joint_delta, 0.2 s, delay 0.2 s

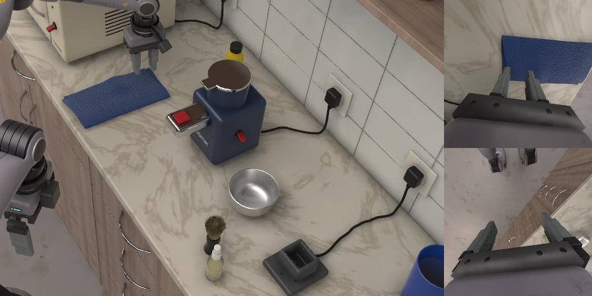R joints 125 8 -88 88 -55 98 -97, 341 7 291, 0 0 -100, 0 100 0, 94. L joints -22 109 -3 68 -63 74 -76, 353 657 76, -1 0 -100, -80 -61 1, 34. Torso joints 356. Camera 694 -586 1277, -6 65 -76, 98 19 9

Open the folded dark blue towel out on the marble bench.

R500500500500500500500500 L694482361584452524377503
